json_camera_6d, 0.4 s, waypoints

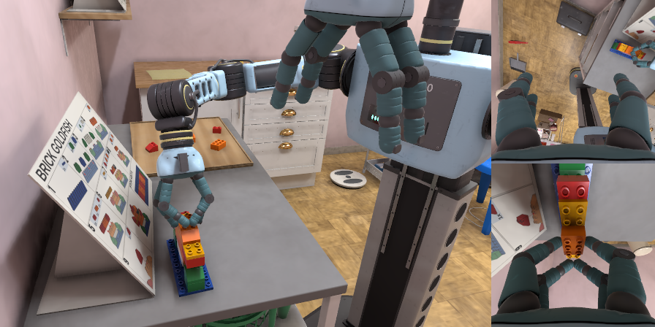R -107 104 659, 12 99 4, 94 -13 31, 28, tips 19 -22 130, 19 23 132, -19 7 127, -19 -6 126. L 90 -50 344, -4 89 45, -61 -38 70, 112, tips 19 66 131, 19 -66 131, -19 -66 131, -19 66 131. Base. Camera 511, 4 -89 -45
{"right": {"position": [-0.107, 0.104, 0.659], "rotation": [-0.310, -0.002, 0.951, 0.943, -0.129, 0.307], "gripper": 0.028, "thumb": [0.019, -0.022, 0.130], "index": [0.019, 0.023, 0.132], "middle": [-0.019, 0.007, 0.127], "ring": [-0.019, -0.006, 0.126]}, "left": {"position": [0.090, -0.050, 0.344], "rotation": [-0.790, 0.247, -0.562, -0.612, -0.377, 0.695], "gripper": 0.112, "thumb": [0.019, 0.066, 0.131], "index": [0.019, -0.066, 0.131], "middle": [-0.019, -0.066, 0.131], "ring": [-0.019, 0.066, 0.131]}, "base": [0.000, 0.000, 0.000]}

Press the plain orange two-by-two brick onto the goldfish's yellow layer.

{"right": {"position": [-0.105, 0.070, 0.655], "rotation": [-0.303, -0.003, 0.953, 0.946, -0.127, 0.300], "gripper": 0.047, "thumb": [0.019, -0.031, 0.131], "index": [0.019, 0.031, 0.131], "middle": [-0.019, 0.027, 0.131], "ring": [-0.019, -0.027, 0.131]}, "left": {"position": [0.090, -0.050, 0.344], "rotation": [-0.790, 0.246, -0.562, -0.612, -0.377, 0.695], "gripper": 0.112, "thumb": [0.019, 0.066, 0.131], "index": [0.019, -0.066, 0.131], "middle": [-0.019, -0.066, 0.131], "ring": [-0.019, 0.066, 0.131]}, "base": [0.000, 0.000, 0.000]}
